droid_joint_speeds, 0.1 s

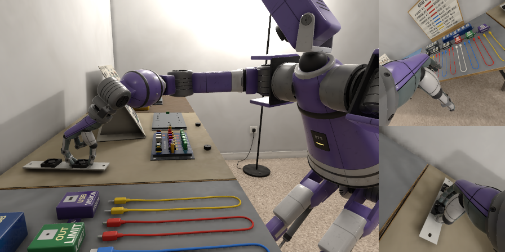R joints 121 36 -88 68 -127 72 -113, 719 -258 29, 0 0 -100, 88 -48 0, 35, tips 15 21 124, 24 71 125, 6 71 125, -10 41 58. L joints 148 97 -62 127 100 -100 31, 349 367 259, 0 0 -100, -100 0 0, 96, tips 15 12 123, 21 -106 124, 4 -106 125, -13 -107 122. Torso joints 282. Base. Camera 740 473 317, -44 -86 -26, -89 45 1

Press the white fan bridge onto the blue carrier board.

[0.32, 0.07, 0.11, 0.16, 0.18, 0.36, -0.14, 0.79, 0.000, 0.000, 0.000, 0.000, 0.000, 0.000, 0.000, 0.000, 0.000, 0.000, 0.008, -0.016, 0.00, 0.00, 0.00, 0.00, 0.00, 0.00, 0.00, 0.00, 0.000, 0.000, 0.000, 0.000, 0.000, 0.000, 0.000, 0.000, 0.000, 0.000, 0.000, 0.000, 0.000, 0.000, 0.000, 0.00]
